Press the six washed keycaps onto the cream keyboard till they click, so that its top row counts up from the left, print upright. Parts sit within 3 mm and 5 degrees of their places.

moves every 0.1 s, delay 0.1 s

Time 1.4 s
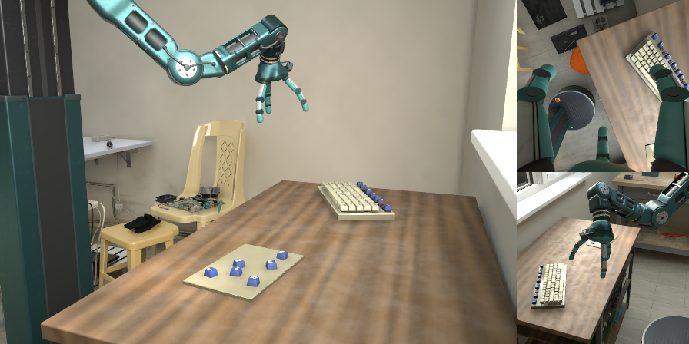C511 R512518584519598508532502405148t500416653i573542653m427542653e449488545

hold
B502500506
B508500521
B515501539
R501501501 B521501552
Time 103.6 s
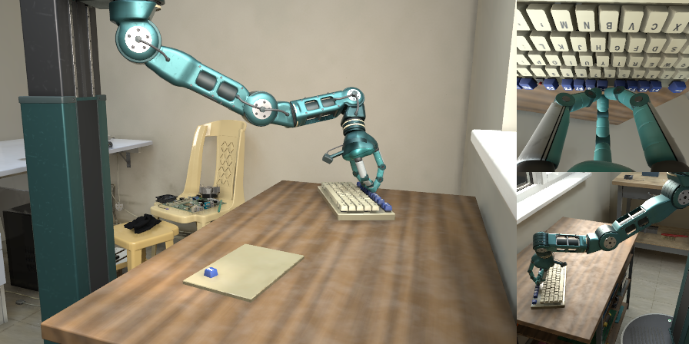C511 R577567544539592500542482589001t500489653i510506653m497502650e498515545

hold
hold
R499505499t500508496i490494494m505497497
R499503499t500502498i497498497m498501500
R499501500t500495499i503502499m490506502
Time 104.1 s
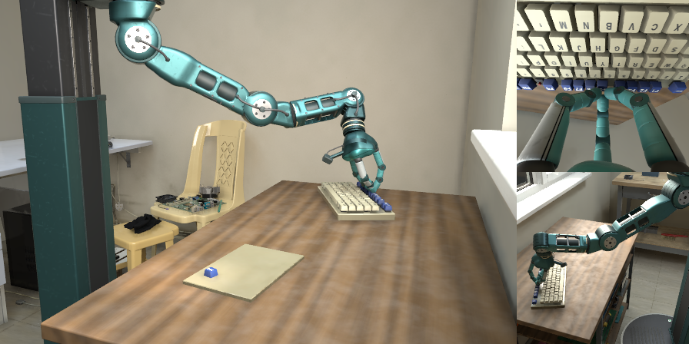C511 R577567544539592500542482589001t500489653i510506653m497502650e498515545

R499498500t500493500i506503500m487507502
R499493500t500492501i507504501
R500491499i504502501
R500493499500500498500
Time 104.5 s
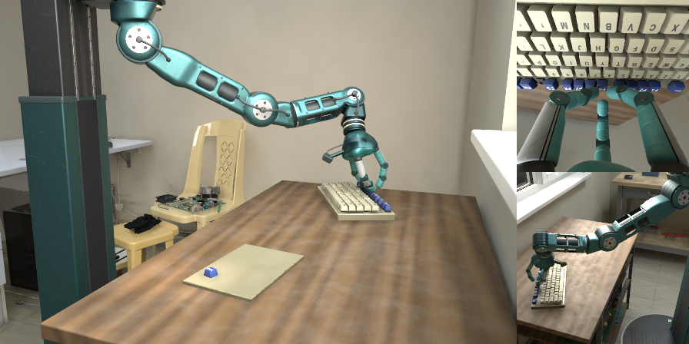C511 R577565544538592500542483589019t500482652i516509652m485508652e498515545

R498495497500501495500t500501500
R494495492500502492500t500501500
R489493485500504490500
R481492472500505488500
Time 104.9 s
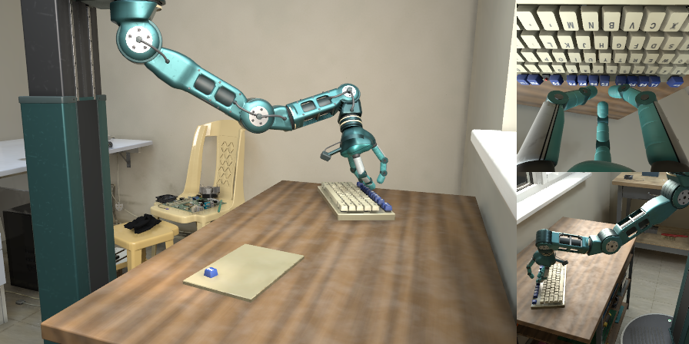C511 R575563541546589499542479588021t500481653i516509653m484509652e492524543

R474493459499506488500
R470494450498506489500
R469495448498506492500
R468497447498507494500
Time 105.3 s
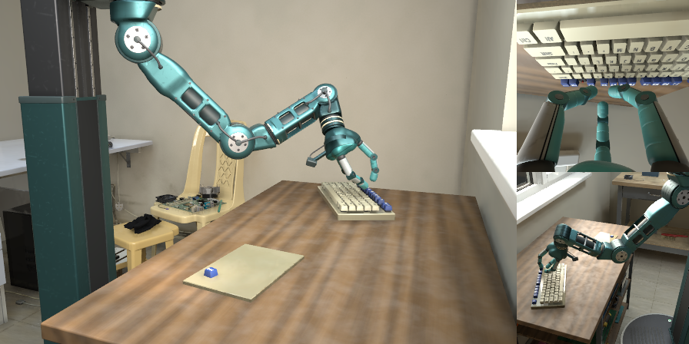C511 R565559523560580494545473585021t500481653i516509653m484509652e478540533

R468498448497507496500
R467500448497508498500
R466500449497508499500
R464501450498508500500
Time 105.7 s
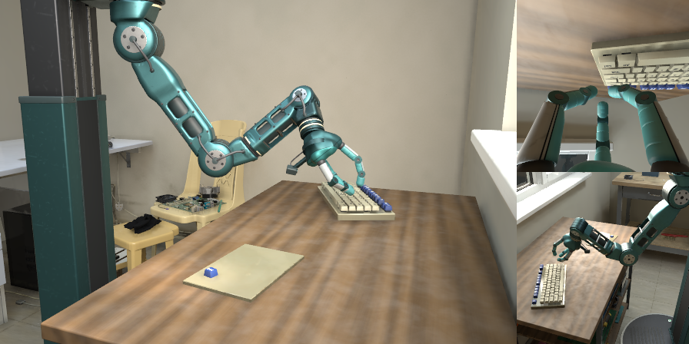C511 R551559500563576484553473580021t500481653i516509653m484509652e468547525

R464502451498509501500
R463502451498510502500
R462502453498510502500
R461502454498510502500
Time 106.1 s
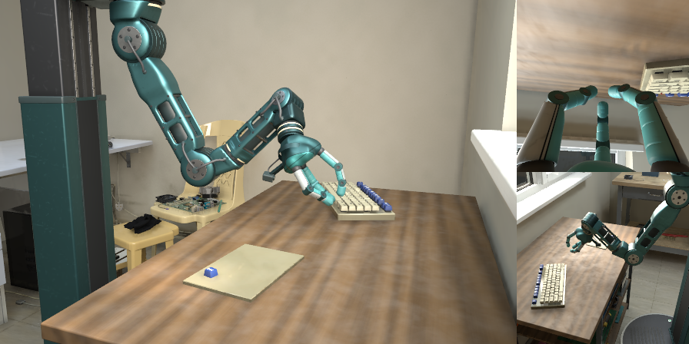C511 R535559479559576474563475573021t500481653i516509653m484509652e460551518

R460502454499510503500
R459502455500510504500
R458502456500511504500
R458502456500511504500
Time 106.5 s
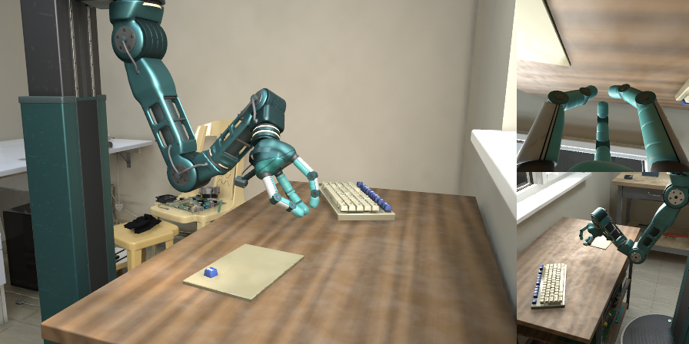C511 R517560459551579466574479564021t500481653i516509653m484509652e454552512

R457501457501511504500
R457501457502511504500
R457502457502510504500
R458503458503509503500
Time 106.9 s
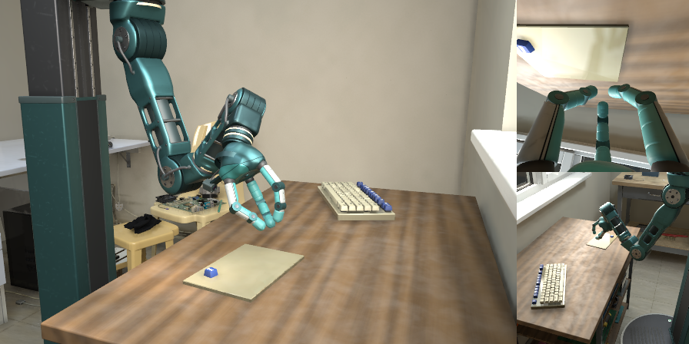C511 R498561440541582461584482551021t500481653i516509653m484509652e450551504

R460504460505508503500
R467506466507507502500
R475509472508505501500
R485510481508502500500
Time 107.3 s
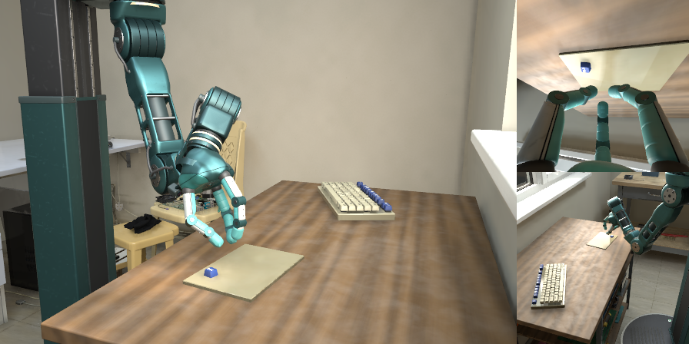C511 R482563424535587464590480540021t500481653i516509653m484509652e447548494

R492508489506501500500
R497505496503500500500
R499501499501500500500
hold
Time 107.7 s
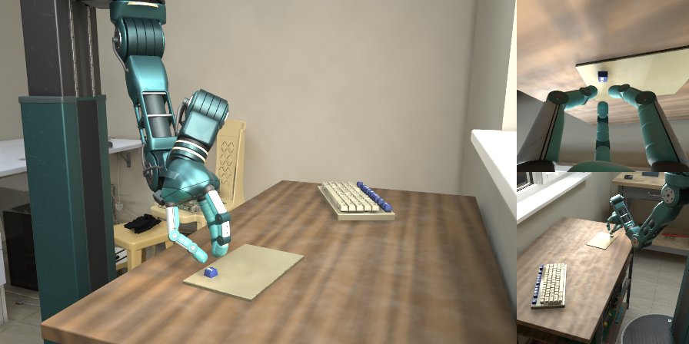C511 R479566419534589471590477537021t500481653i516509653m484509652e447547491

hold
R501500500
hold
hold
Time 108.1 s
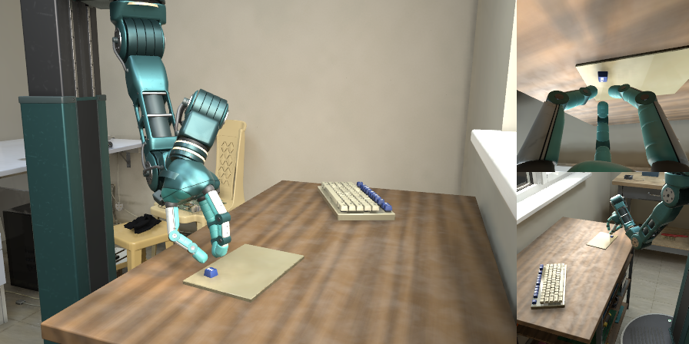C511 R479566419534589471590477537021t500481653i516509653m484509652e447547490

hold
R500502500
R500505500
R501509500
R501510500
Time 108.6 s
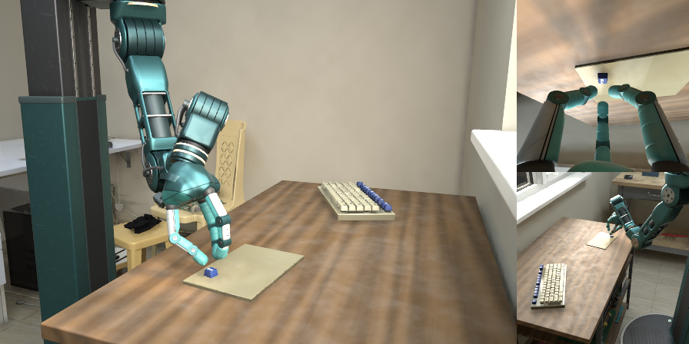C511 R479569419534589471590477537021t500481653i516509653m484509652e447547491

R501509500
R500506500
hold
hold
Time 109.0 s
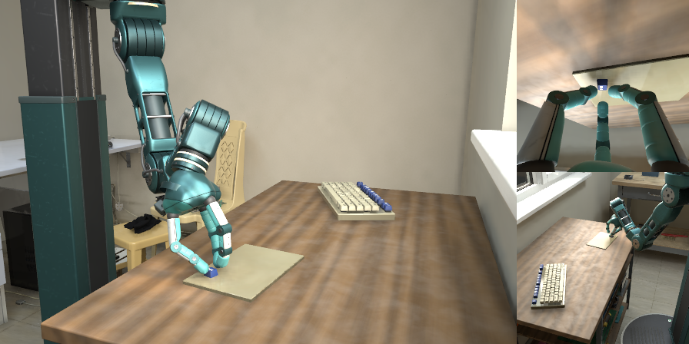C511 R480571419534589471590477537021t500481653i516509653m484509652e446548492

Rt500503500i497499500m502499500
R500500501t500505500i496497500m504498500
Rt500505500i495497500
Rt500505500i495497500m504498500
Rt500505500i495497500m504497500
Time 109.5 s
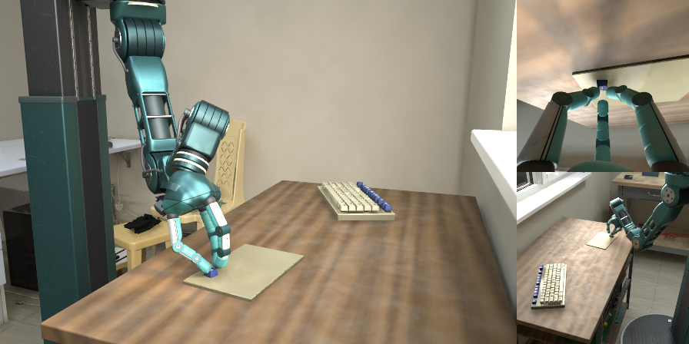C511 R480571419534589471590477537011t500487653i512507653m488507652e446548492

Rt500505500i495497500m504497500
Ri497498500m505497500
Rt500501499i499499499m505497500
Rm505497500
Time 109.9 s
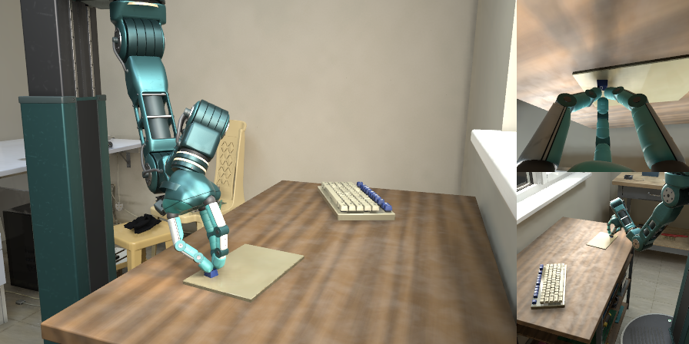C511 R480571419534589471590477537005t500489654i510506654m492505653e446548492

Rt500506498i493496497m503498498
Rt500509496i489494494m506497495
Rt500512495i485491492m509495493
Rt500512494
R500499500
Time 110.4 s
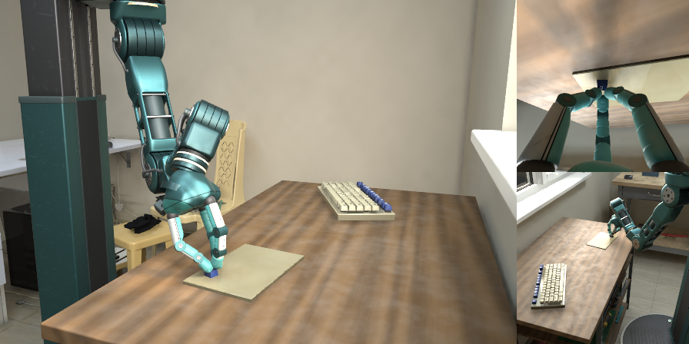C511 R480571419534589471590477537001t500489654i510506654m497502650e446548492

R500496499
R500492499
R500489500
R500488500
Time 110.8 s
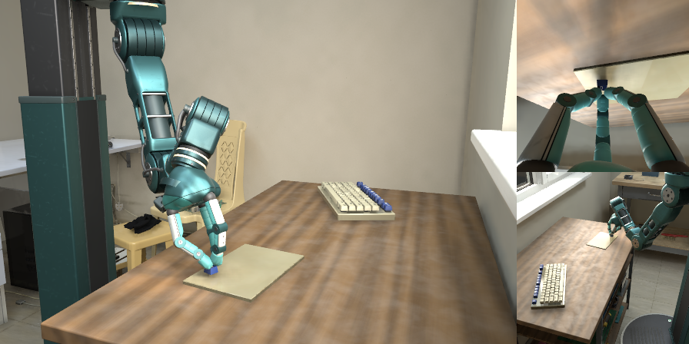C511 R479568419534589471590477537001t500489654i510506654m497502650e447547491

R501489500
R500494500
hold
hold
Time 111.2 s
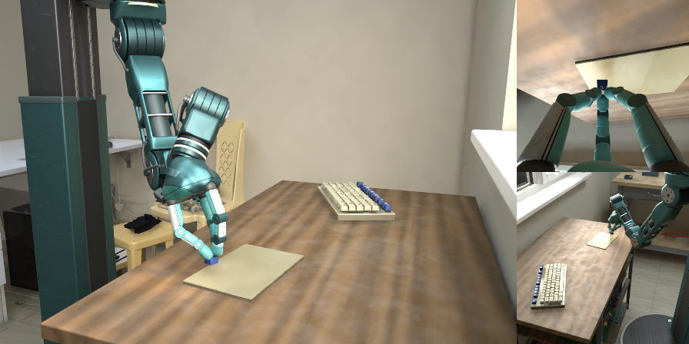C511 R480565419534589471590477537001t500489654i510506654m497502650e447547490

hold
R503496503499498498500
R507492506498496497500
R515489513498490497500
R524489521499484497500
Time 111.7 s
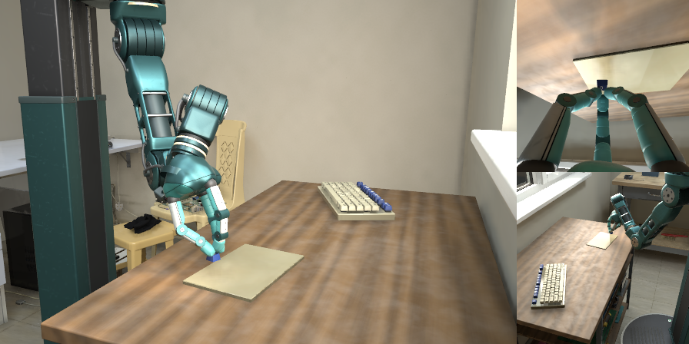C511 R482563421538588471588476542001t500489654i510506654m497502650e448547491

R534490528500478498500
R543491534502473499500
R547493538502469500500
R548495539502468501500
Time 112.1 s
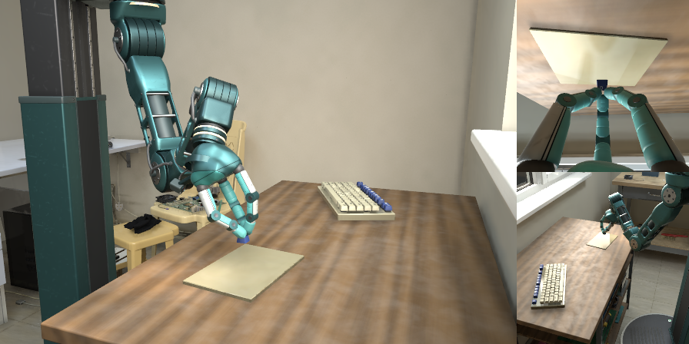C511 R498559435548587487568473569001t500489654i510506654m497502650e452547494

R548496541502467502500
R547497542502467502500
R546497543502466502500
R546498544501466501500
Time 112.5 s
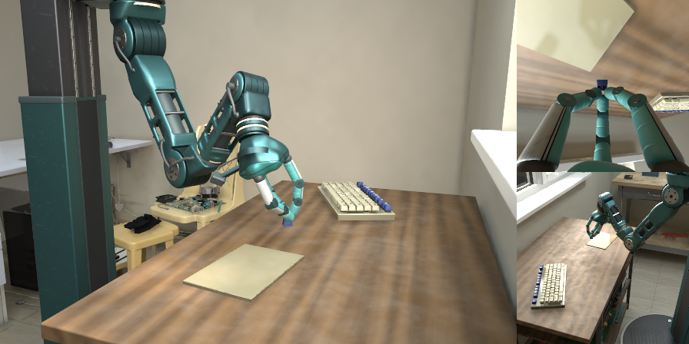C511 R518558453545589512528473592001t500489654i510506654m497502650e461544496

R545498545500466501500
R544499546499466501500
R544499546499467500500
R544499547499467499500
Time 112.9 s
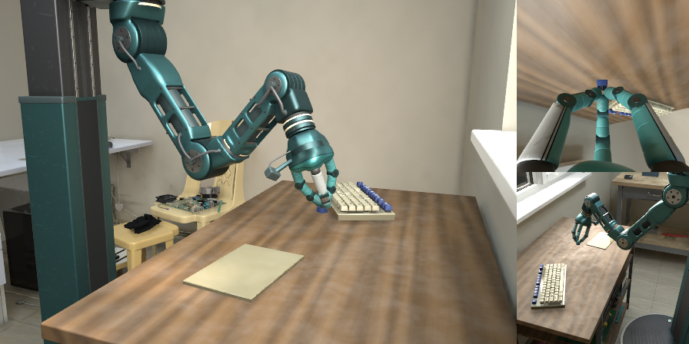C511 R537557474530590532480474594001t500489654i510506654m497502650e472539500

R543500547498468499500
R543501548498469498500
R543502549499470497500
R542503549499471497500
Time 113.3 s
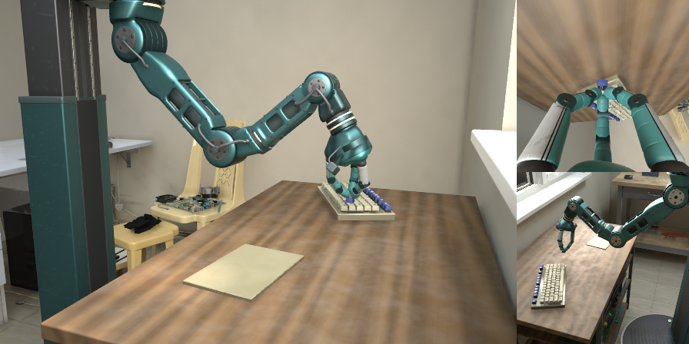C511 R555557495514590540438476575001t500489654i510506654m497502650e484532506

R542505546499473497500
R540507543500477497500
R532509532502484498500
R522510520502491500500
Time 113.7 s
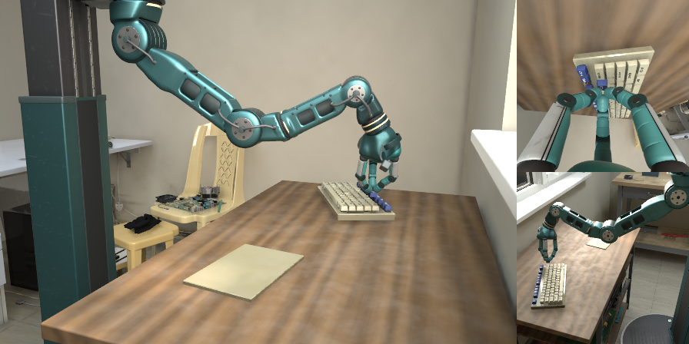C511 R572560515500590543414478546001t500489654i510506654m497502650e495519512

R513508509502496501500
R506505503502499501500
R502503500
hold
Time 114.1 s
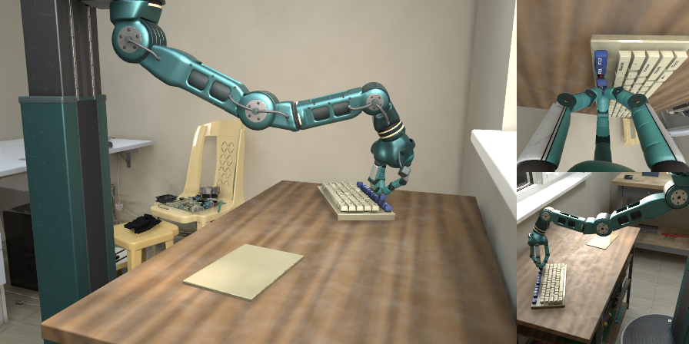C511 R576563519495589545412475540001t500489654i510506654m497502650e499513513

R500500500500501499500
hold
hold
hold
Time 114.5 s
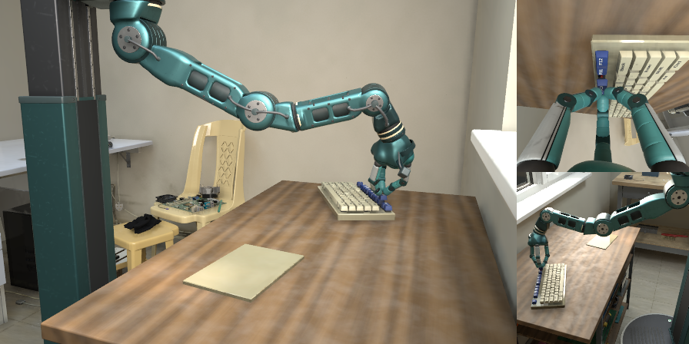C511 R576563519497589546412476540001t500489654i510506654m497502650e498514513

hold
R500502499
R501503498
R501504498
R501505499
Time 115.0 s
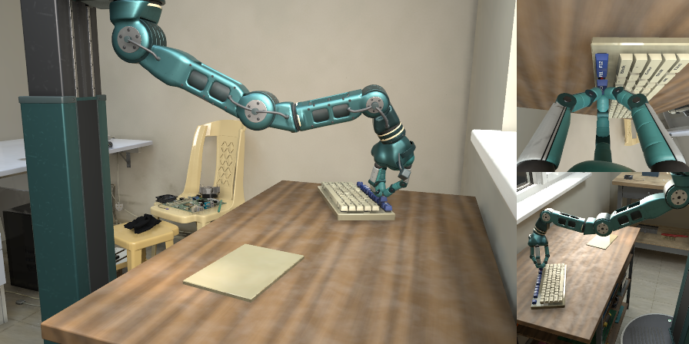C511 R577564518497589546412476540001t500489654i510506654m497502650e499514512

R500506500
R500504500
R500503500
R500503500
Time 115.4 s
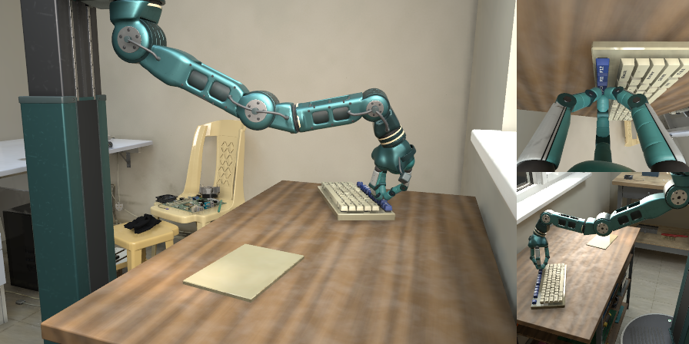C511 R577566518497589546412476540001t500489654i510506654m497502650e499514512

R500503500
hold
hold
hold
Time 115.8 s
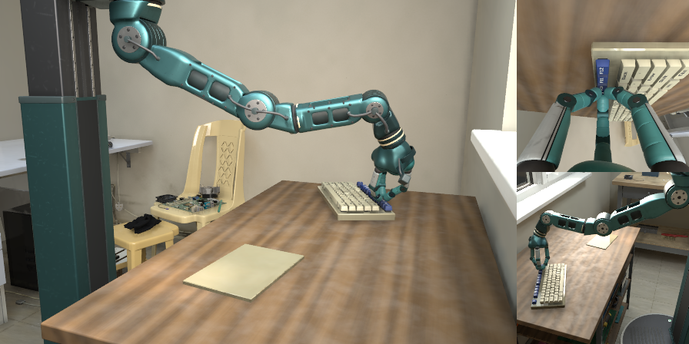C511 R577566518497589546412476540001t500489654i510506654m497502650e499514512

hold
R500502499
R499504499
R499505499
R499506499
hold
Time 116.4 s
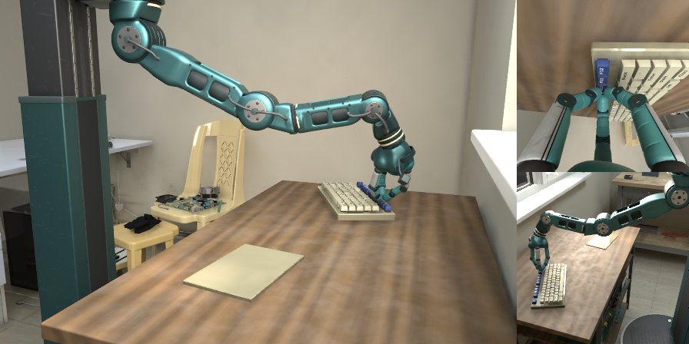C511 R577567518497589546412476540001t500489654i510506654m497502650e498514512

R499507499
hold
hold
hold
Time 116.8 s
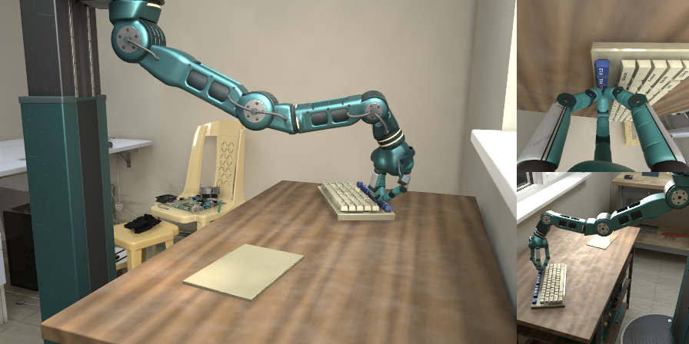C511 R577567518497589546412476540000t500489654i510506654m497502650e498514512

R499505499t500510495i487493492m504498497
R499503499t500503496i495497495m497502499
R499501500t500495499i503502498m490506502
R499498500t500493500i506504499m487507503
R499493500t500492500i507504500
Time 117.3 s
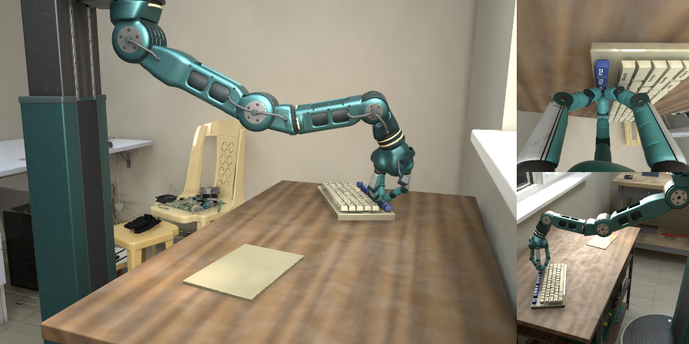C511 R576567518496589546412476540011t500485652i512507652m489506651e498515513

R500489500500500501500t500496500
R500486500500500502500i502501500m498501500
R500481499500500503500t500498500i502501500m497501500
R499471496502503505500t500493500i507504500m493504500
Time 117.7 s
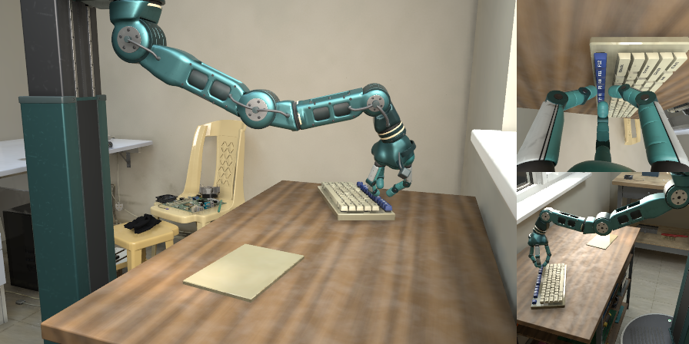C511 R576561518494589546413474541022t500480652i516510652m484509653e500512512

R497461492504507508500t500487500i511507500m488507500
R494453486507514512500t500484500i515508500m485508500
R491449482509520514500t500487500i513507500m487507500
R489452479511524515500t500492500
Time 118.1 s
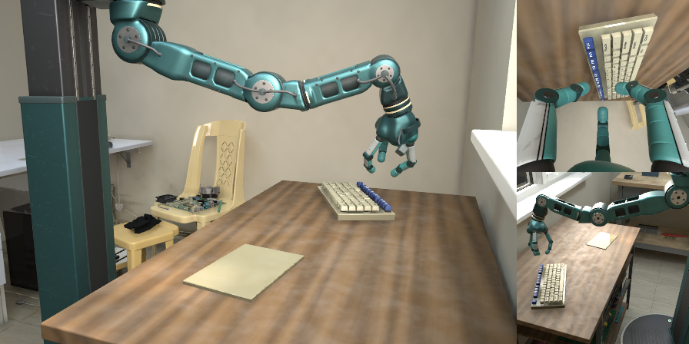C511 R574542513491583555427457553055t500464653i530518652m469518653e504499507

R489460480511525516500
R491471483510521514500
R493481487508517510500
R495491492506511507500
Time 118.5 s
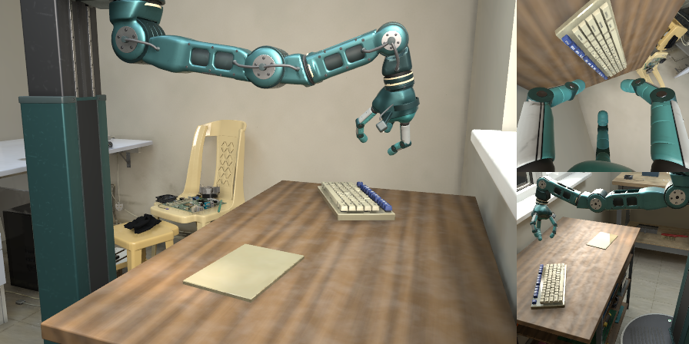C511 R570528506496572569457436564063t500460653i534520652m466520653e504489499

R497497496504506505500
hold
R499500499501501500500
R500501500
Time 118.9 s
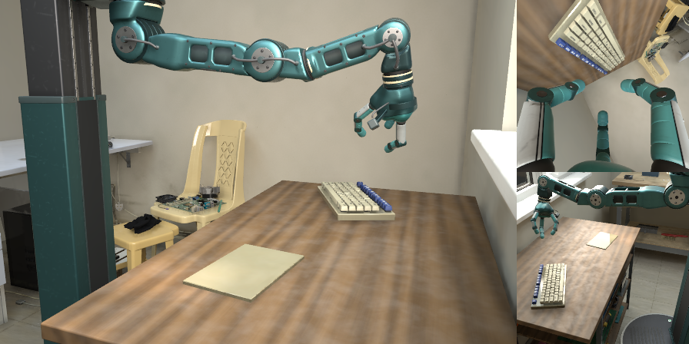C511 R569527505497569572464432564063t500460653i534520652m466520653e504487498

R500501500500500500500
hold
hold
hold
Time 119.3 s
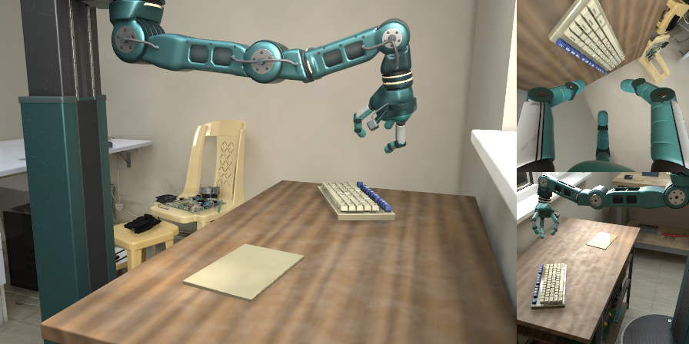C511 R569527505497569572464432564063t500460653i534520652m466520653e504487498

hold
hold
hold
hold
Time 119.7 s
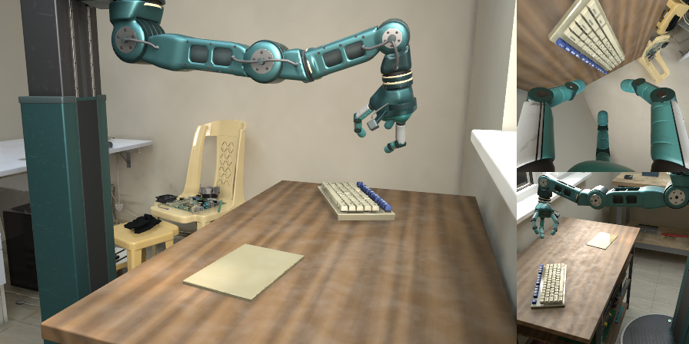C511 R569527505497569572464432564063t500460653i534520652m466520653e504487498

hold
hold
hold
hold
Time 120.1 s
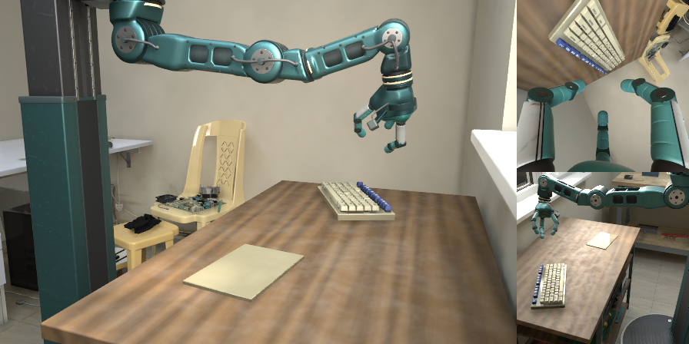C511 R569527505497569572464432564063t500460653i534520652m466520653e504487498

done
